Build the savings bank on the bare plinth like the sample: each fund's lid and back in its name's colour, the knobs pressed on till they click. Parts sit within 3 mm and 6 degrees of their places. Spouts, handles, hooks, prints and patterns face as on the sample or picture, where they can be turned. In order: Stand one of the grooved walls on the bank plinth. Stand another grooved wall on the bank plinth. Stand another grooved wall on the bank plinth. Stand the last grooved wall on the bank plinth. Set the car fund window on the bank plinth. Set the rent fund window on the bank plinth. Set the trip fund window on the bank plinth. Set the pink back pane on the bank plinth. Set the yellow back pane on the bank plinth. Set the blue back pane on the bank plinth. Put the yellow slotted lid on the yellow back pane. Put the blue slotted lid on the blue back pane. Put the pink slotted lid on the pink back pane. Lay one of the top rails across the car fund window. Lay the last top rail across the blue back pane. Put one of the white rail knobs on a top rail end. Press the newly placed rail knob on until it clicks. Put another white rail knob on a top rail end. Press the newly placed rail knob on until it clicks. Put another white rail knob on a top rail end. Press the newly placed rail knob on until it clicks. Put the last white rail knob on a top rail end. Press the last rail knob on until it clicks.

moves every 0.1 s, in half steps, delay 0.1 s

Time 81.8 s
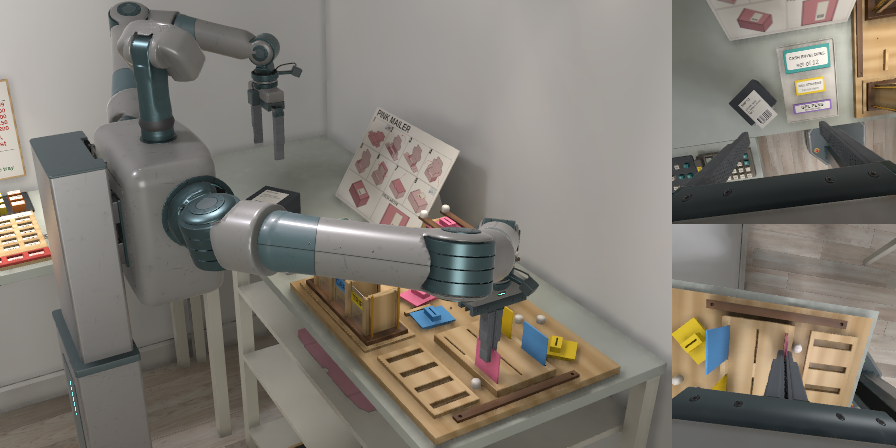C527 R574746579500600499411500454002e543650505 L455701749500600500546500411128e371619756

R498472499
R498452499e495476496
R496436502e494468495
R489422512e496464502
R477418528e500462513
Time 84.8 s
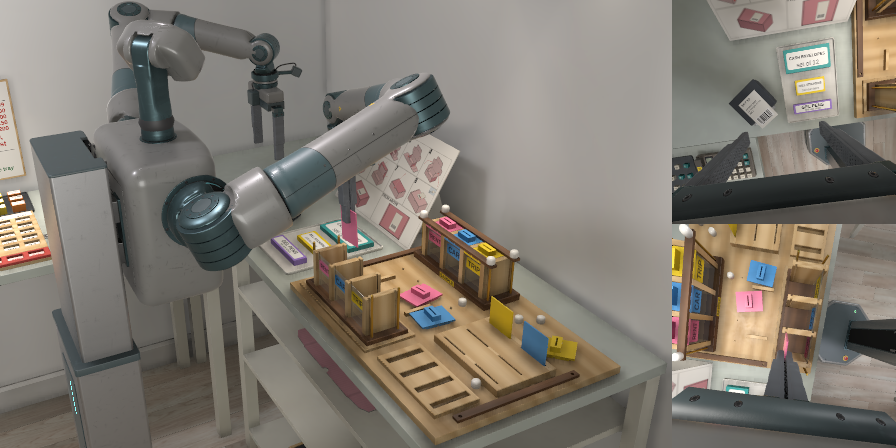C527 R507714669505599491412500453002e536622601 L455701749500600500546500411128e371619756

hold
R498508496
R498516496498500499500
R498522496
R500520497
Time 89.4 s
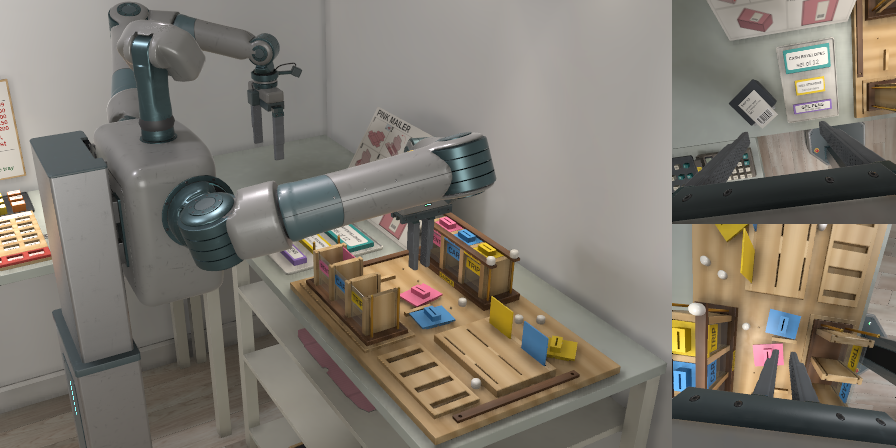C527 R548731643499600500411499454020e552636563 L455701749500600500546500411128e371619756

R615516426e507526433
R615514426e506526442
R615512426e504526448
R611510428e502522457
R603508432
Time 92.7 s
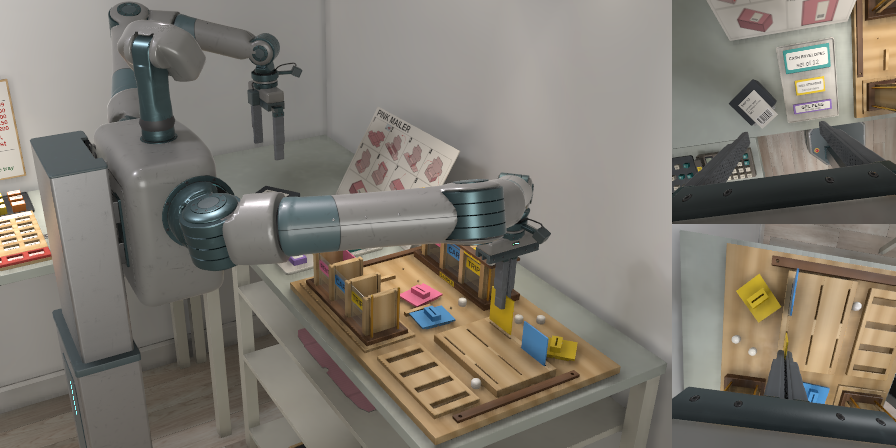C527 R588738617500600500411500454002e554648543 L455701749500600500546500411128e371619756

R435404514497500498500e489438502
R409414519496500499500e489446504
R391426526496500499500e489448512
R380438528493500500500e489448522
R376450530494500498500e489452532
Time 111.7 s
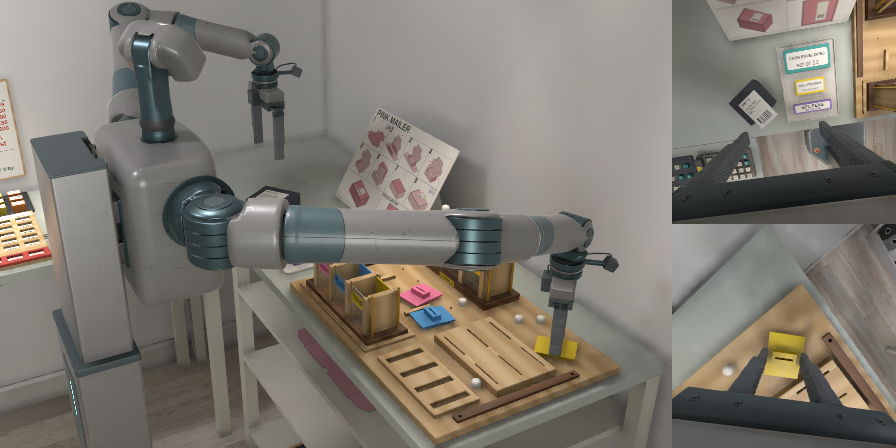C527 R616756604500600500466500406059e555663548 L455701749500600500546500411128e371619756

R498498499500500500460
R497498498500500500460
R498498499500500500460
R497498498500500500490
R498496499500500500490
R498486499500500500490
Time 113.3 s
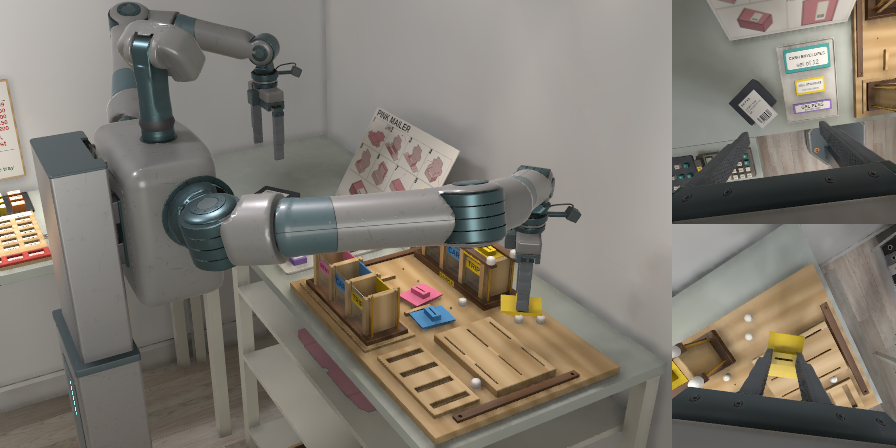C527 R593732609501600500484500401042e553646537 L455701749500600500546500411128e371619756

R362462532500466503500
R359468533500466503500
R359470533500466503500
R358476534500466503500
R359478535499466502500
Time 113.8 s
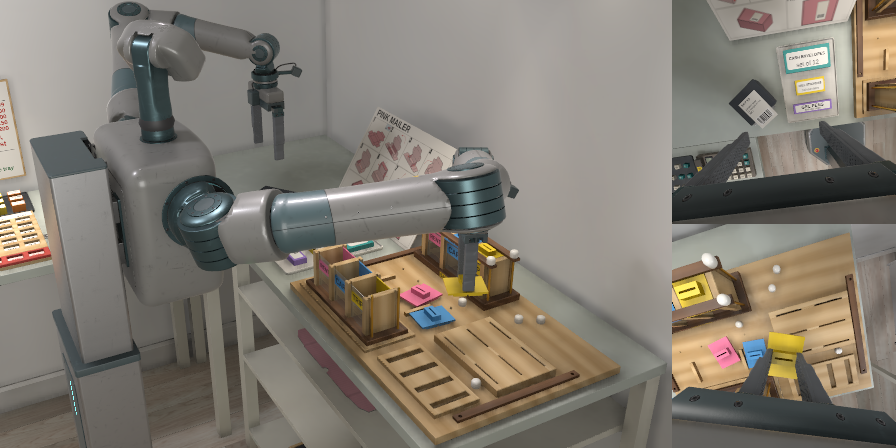C527 R564724617501600500509500400042e551638534 L455701749500600500546500411128e371619756

R358484534499466502500e501476543
R358486534500466503500e500476550
R358492534500466503500e500478560
R362498532500466503500
R377508529500470503500
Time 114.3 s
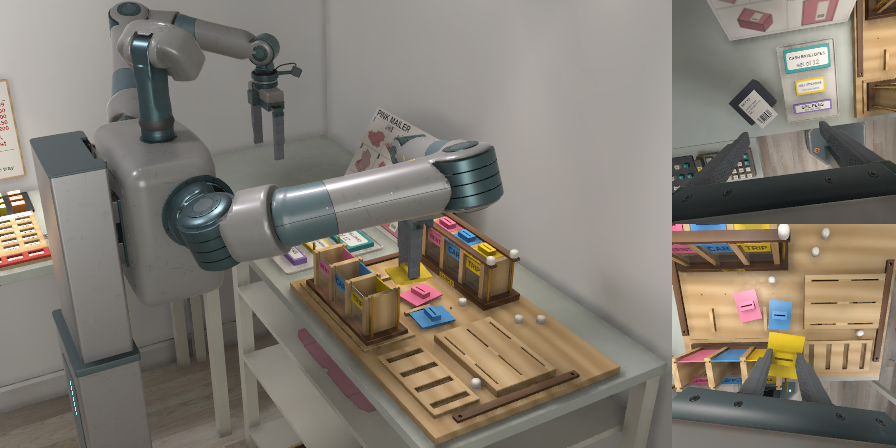C527 R535722625501600500533500406042e551632542 L455701749500600500546500411128e371619756

R399516522500476503500
R435524514500484503500
R465526507
R487518500
hold
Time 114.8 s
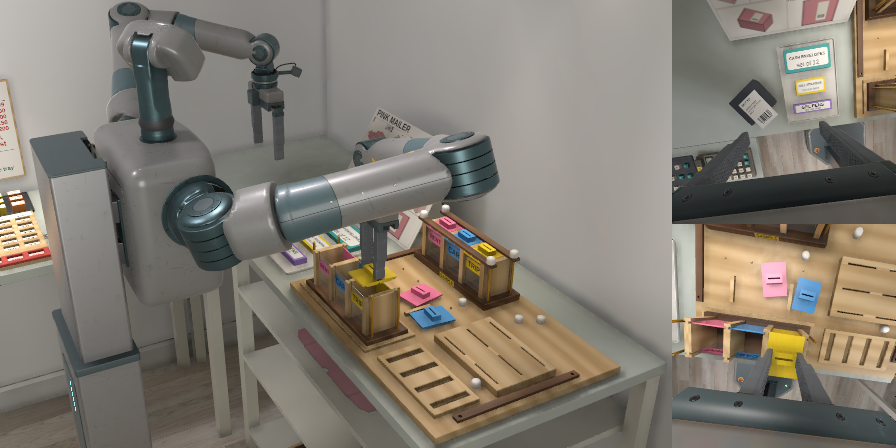C527 R519726629500600500546500411042e552633554 L455701749500600500546500411128e371619756

hold
hold
R500508497501500498500
R501518498
R500524497500500497500
R500522497e503508510
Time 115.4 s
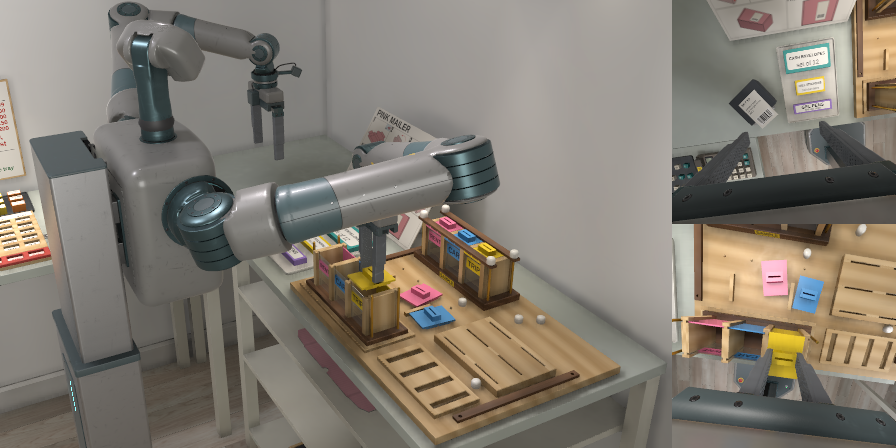C527 R518728629500600500546500411042e552634555 L454701749500600500546500411128e371619756

R500520497
R500518497501498498500
R498514499
hold
hold
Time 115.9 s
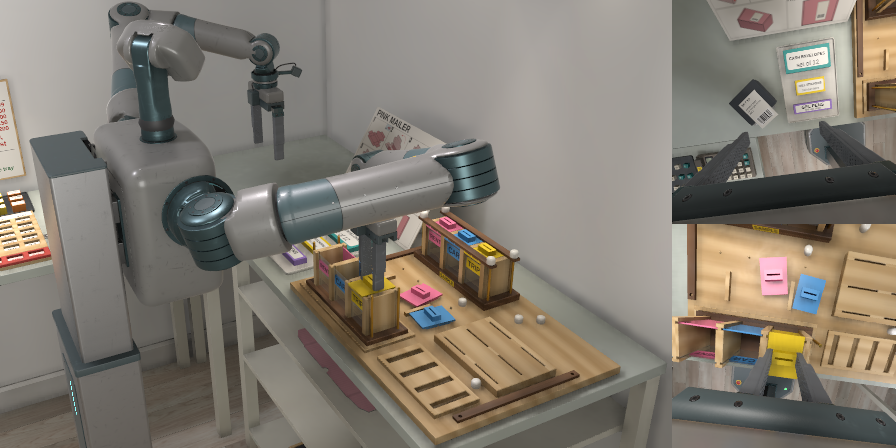C527 R518732629501600500547500412042e553636556 L455701749500600500546500411128e371619756

R500500497
hold
hold
R500500497500502500511
hold
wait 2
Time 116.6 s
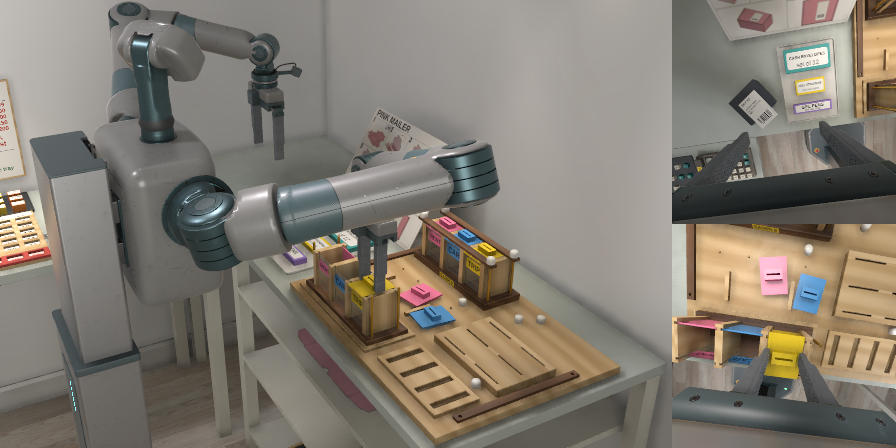C527 R518733629501600500546500411053e553637556 L455701749500600500546500411128e371619756

R500494497
R500484497
R500468497
R501452498
R514450501
R535458503500502500500
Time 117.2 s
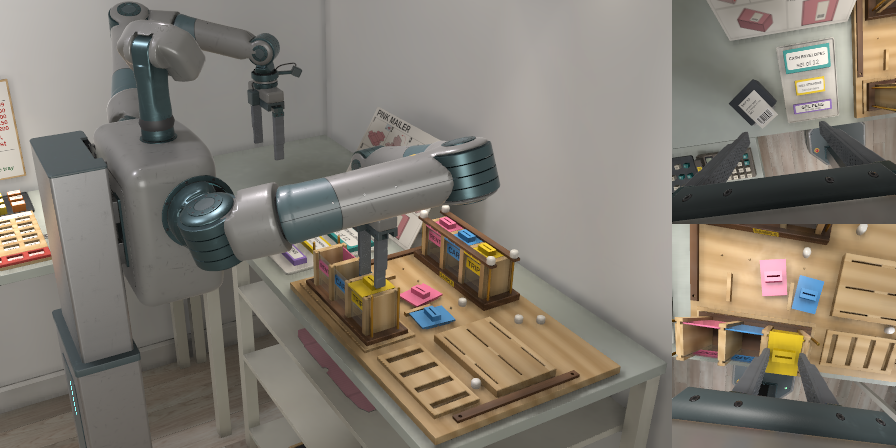C527 R519729629501600500546500411053e552634555 L455701749500600500546500411128e371619756

R561480508500504500506e500494480
R586504511500506500500e503512485
R604530514500508500500e508530489
R608550515500510500500e511544498
R604568514500508500500e512554507
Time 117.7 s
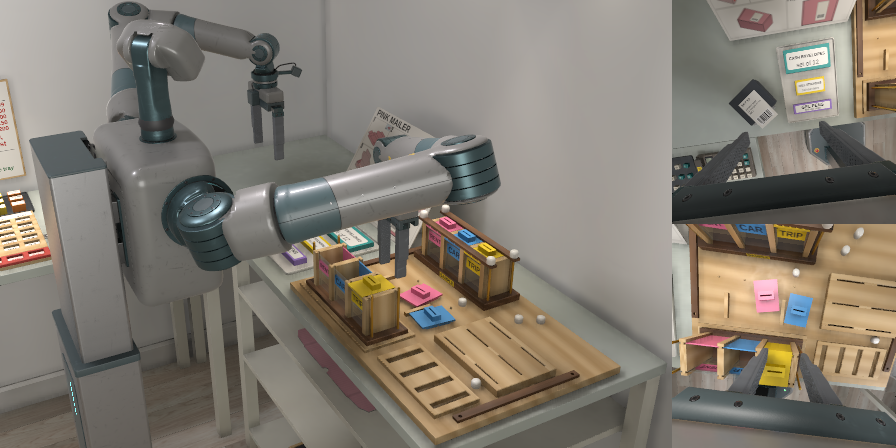C527 R532725631500600500544500410059e552634552 L455701749500600500546500411128e371619756

R594580515501508498500e512558511
R574590510501506498500e511562516
R554590508e509558519
R533578502501502498500
R517560500
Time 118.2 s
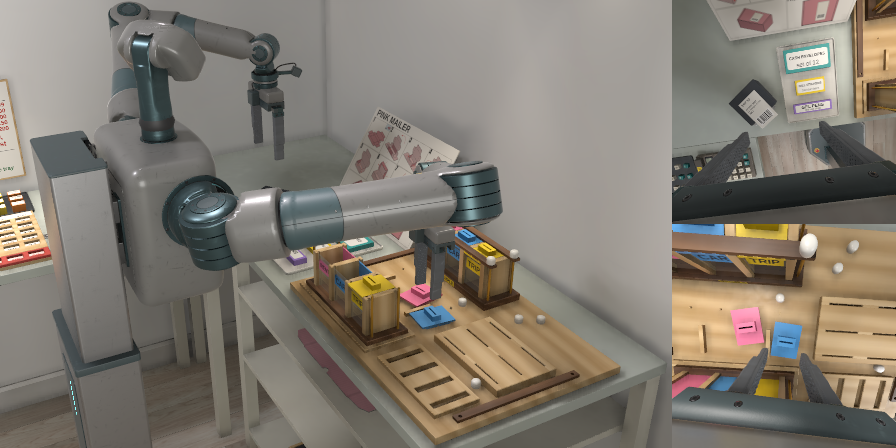C527 R551742634500600500539500408059e554646554 L455701749500600500546500411128e371619756

R506536499
hold
hold
hold
R500512497
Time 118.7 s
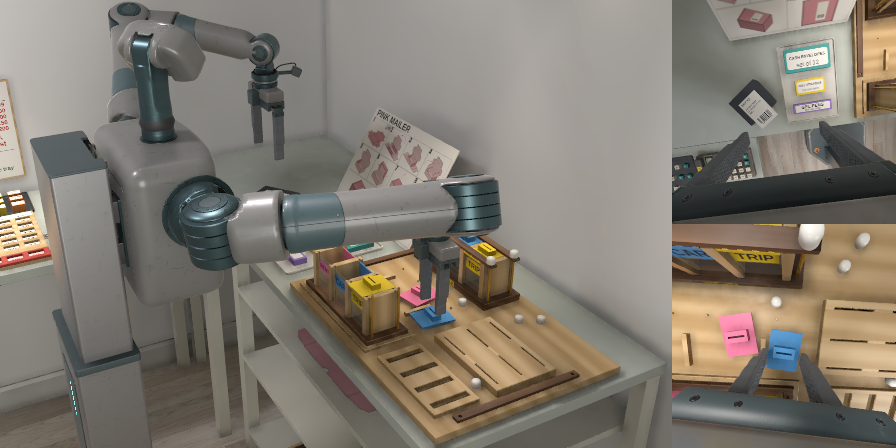C527 R553750635500600500538500408059e555651555 L455701749500600500546500411128e371619756

R500524497
R500534497
R498532499
R498522499
hold
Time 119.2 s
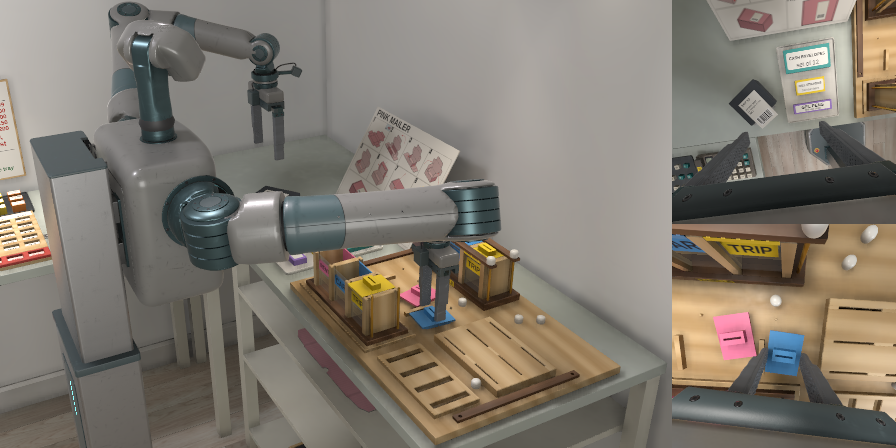C527 R553755635500600500538500408059e555654556 L455701749500600500546500411128e371619756

R500502497
R500500497500500500460
R500498497500500500460
R500498497500502500460
R500498497500500500490
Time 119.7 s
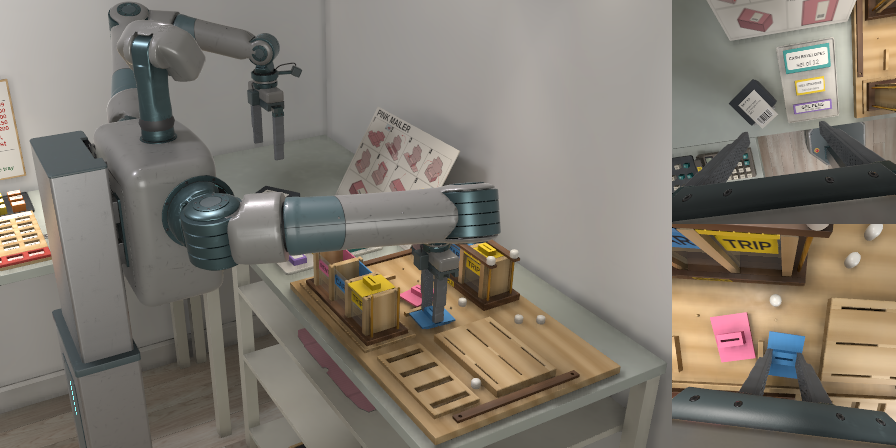C527 R553757635500600500538500408041e555655556 L455701749500600500546500411128e371619756

R500496497500500500490
R498486499500500500490
R498468499
R498438499
R497410498
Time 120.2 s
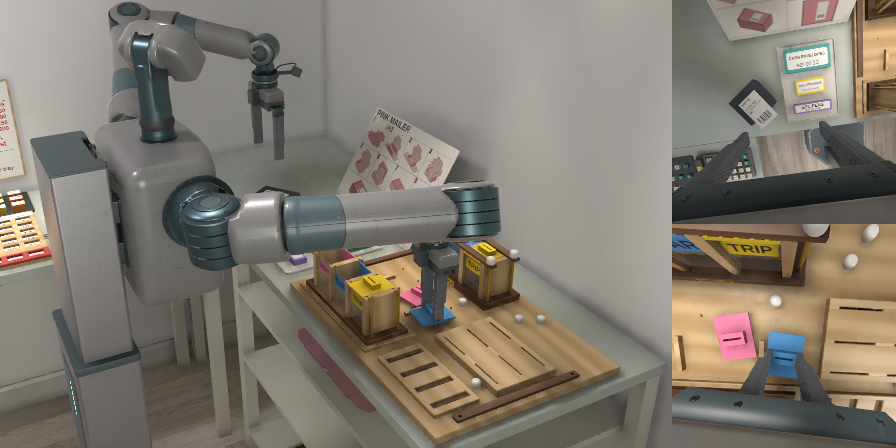C527 R553754635500600500538500407042e555654556 L455701749500600500546500411128e371619756

R484384501e493434490
R465374507500498500500e490426497
R437380515500496500500e487424510
R409398522500494500500e485432527
R388422527499492502500e485444544
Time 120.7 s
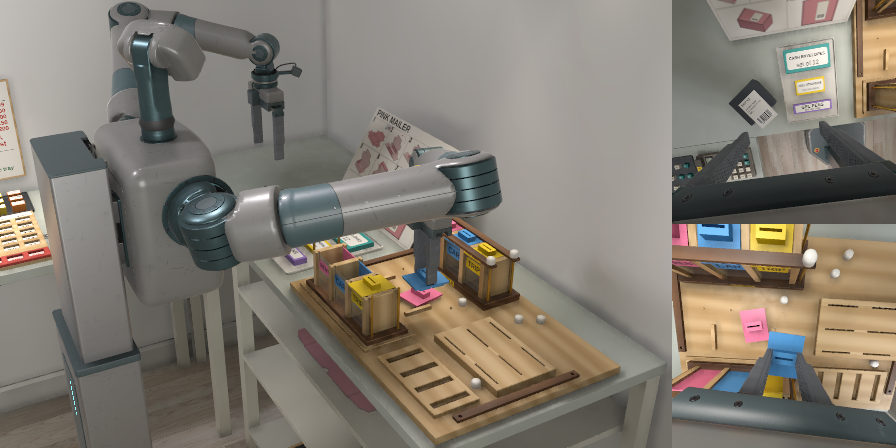C527 R546730636501600500539500408042e553640554 L455701749500600500546500411128e371619756

R376444530499492502500e486456557
R366468533500492503500e485470571
R366486533502492501500e485478578
R379506530502492501500
R401518524
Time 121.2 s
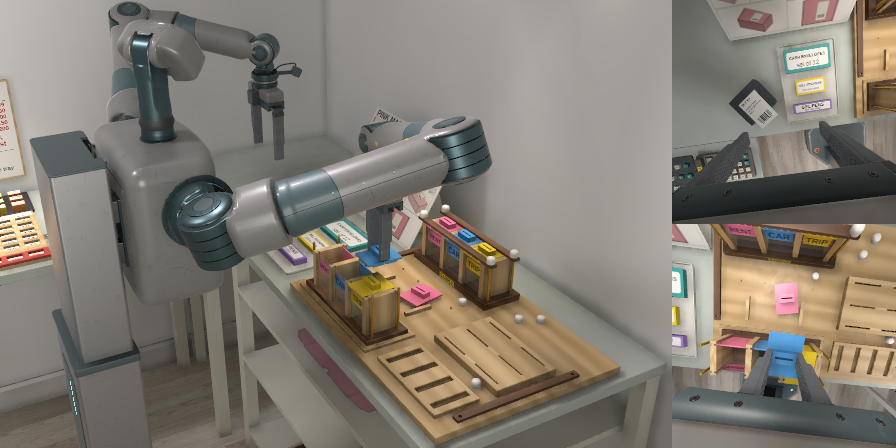C527 R520721644501600500544500410042e550630566 L455701749500600500546500411128e371619756

R435526514
R466528505
R488520499
hold
R500500497500498500500
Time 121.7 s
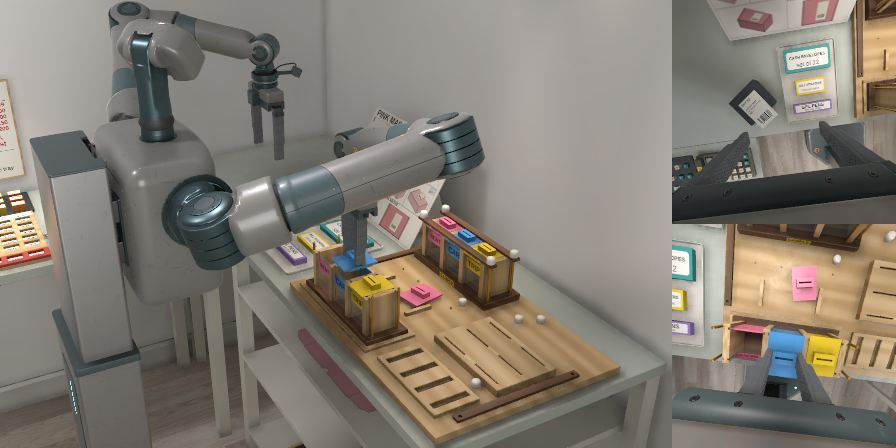C527 R509726647500600500546500411042e549632576 L455701749500600500546500411128e371619756

hold
hold
hold
R500508497
R498518496
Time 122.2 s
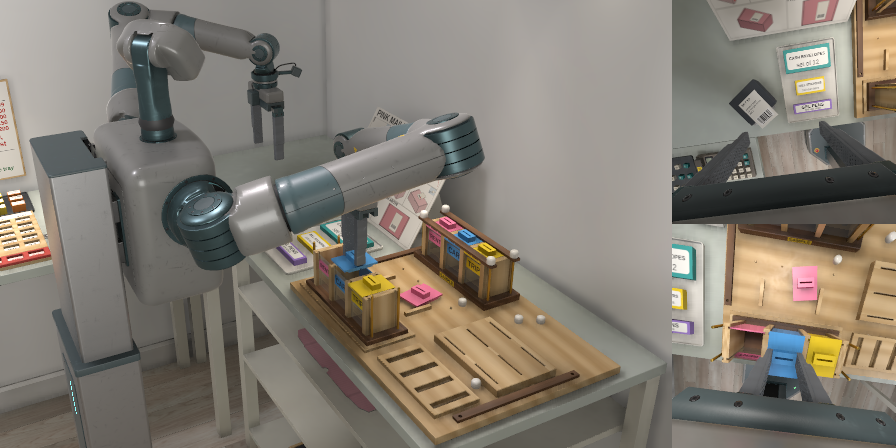C527 R509726647500600500547500411042e549632576 L455701749500600500546500411128e371619756

R498522496
R497522498
R498520499
R500520497
R500512497
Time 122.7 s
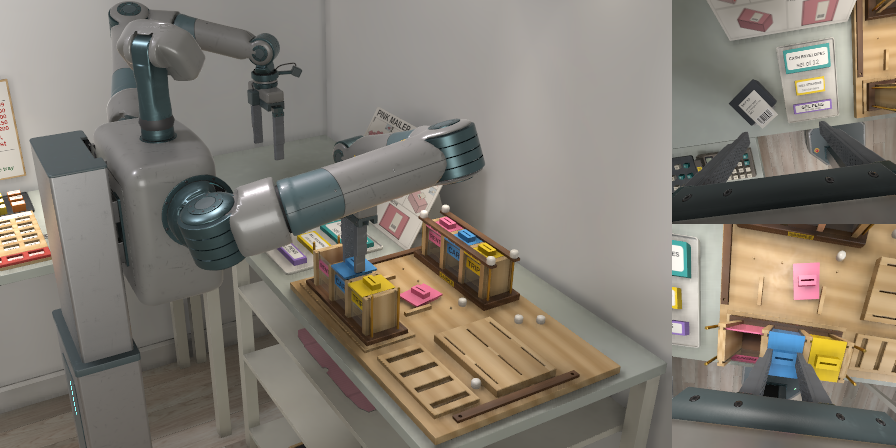C527 R509731647500600500546500411042e549635577 L455701749500600500546500411128e371619756

hold
R500500497
hold
hold
R500500497500500500511
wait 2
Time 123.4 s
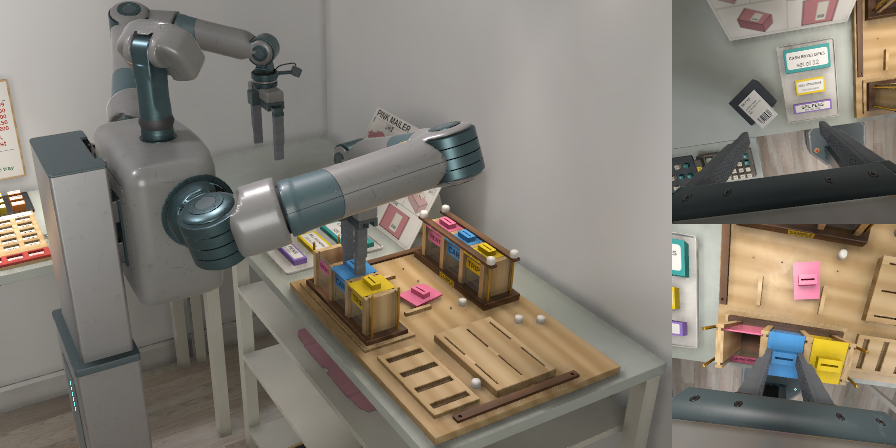C527 R509732647500600500546500411053e550636578 L455701749500600500546500411128e371619756

hold
R500492497
R500482497
R500468497e494478498
R501454498e492468494
R513454502501498498500
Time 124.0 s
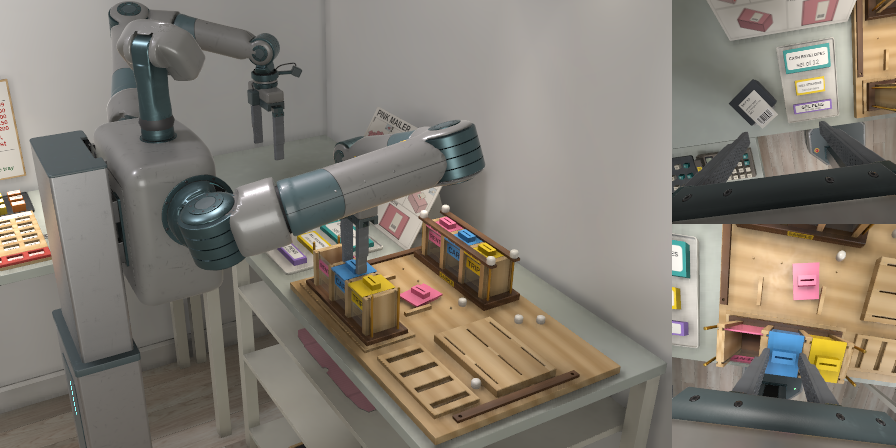C527 R509731647500600500546500411053e549635577 L455701749500600500546500411128e371619756

R531470508500494500500
R558496516500492500506
R582522523500490500500
R600544526500488500500
R606558528500486500500e513552500
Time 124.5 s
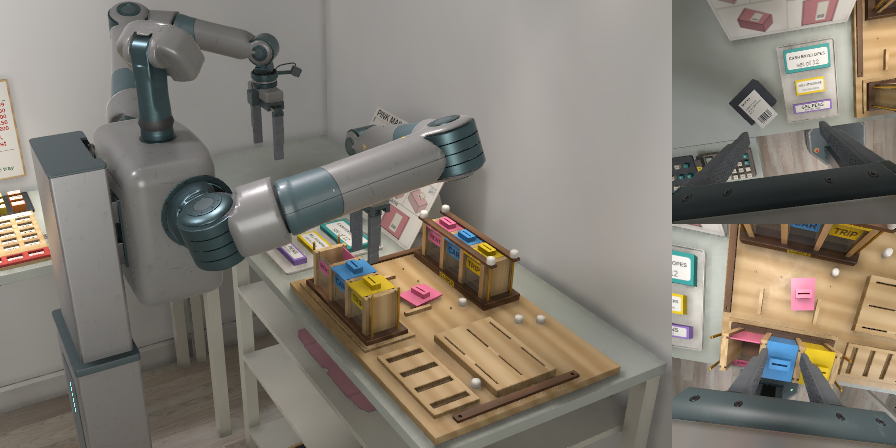C527 R517726649500600500550500413059e550633575 L454701749500600500546500411128e371619756

R606566528500484500500
R603572529501486498500
R595574526501486498500
R583574522502488497500
R564562518
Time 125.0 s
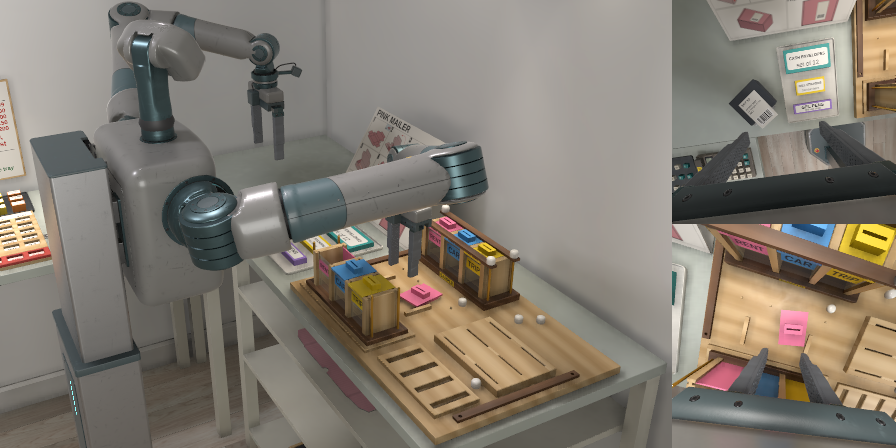C527 R539740656499600499559500419059e552646576 L455701749500600500546500411128e371619756

R542548511501494498500
R521530505
R507514500501498498500
hold
hold
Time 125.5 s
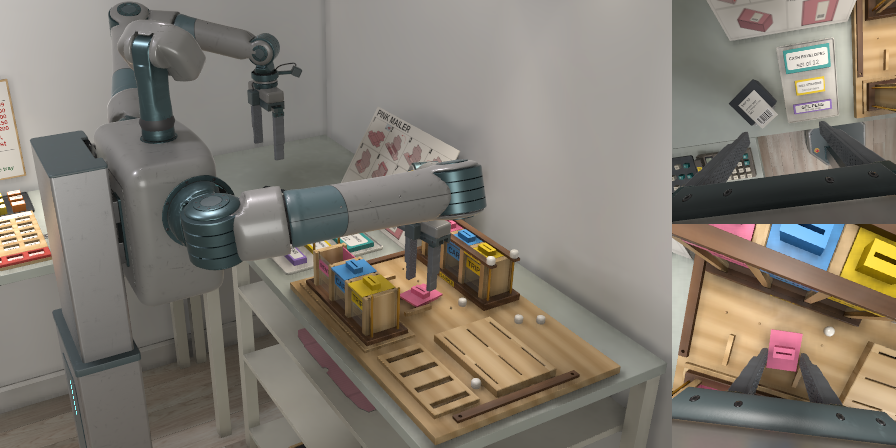C527 R549750658500600500562500422059e552654578 L455701749500600500546500411128e371619756

hold
R498512499
R498526499
R497536498
R500532497
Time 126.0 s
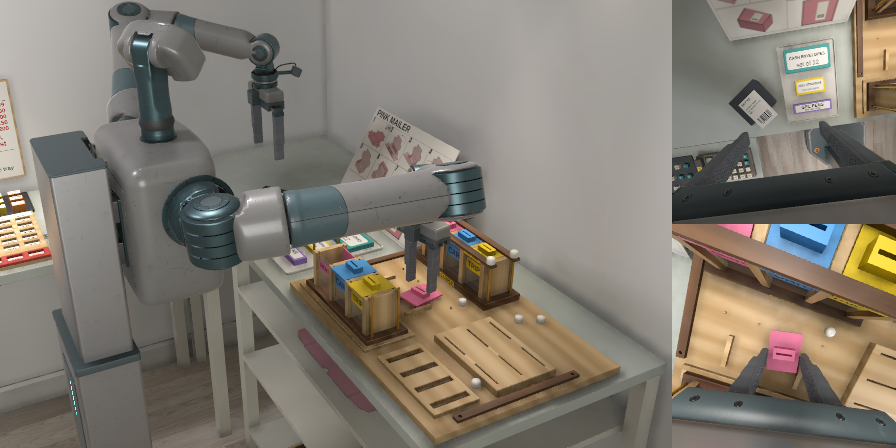C527 R548752658500600500562500422059e552655578 L455701749500600500546500411128e371619756

R500520497
hold
hold
R498498499500500500460
R498498499500500500460
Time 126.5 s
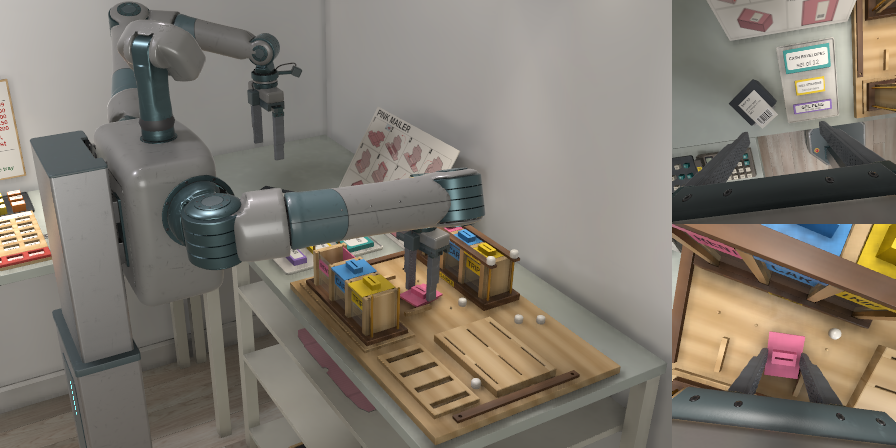C527 R548757658500600500562500422059e552658579 L455701749500600500546500411128e371619756

R498498499500500500460
R500498497500500500490
R500496497502500501490
R500488497502500501490e499488502
R500476497e499480502
R497450498e498466499
